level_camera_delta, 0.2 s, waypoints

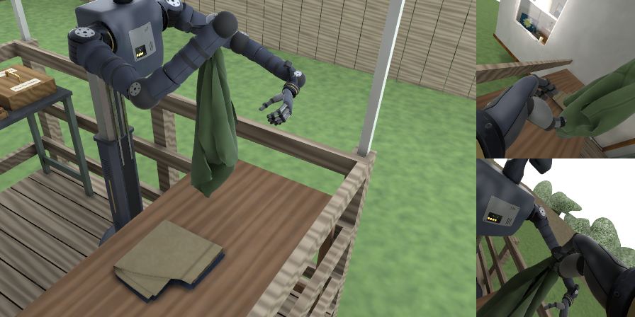R -75 530 1371, -9 87 49, -14 -50 86, 0, tips 15 42 124, 21 50 126, 5 48 126, -12 47 122, -28 49 109. L 122 844 1458, -85 36 -37, -40 0 92, 52, tips 15 -13 124, 21 -80 125, 4 -80 125, -13 -80 122, -28 -82 109. Base. Camera 1224, 1 59 81, 100 -2 0

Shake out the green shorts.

R494500508500497500500t506541474i497474486m501486492r500500500l500500500 L497505500500502500501t500500500i500499500m500501500r500499500l500500500 B500500500
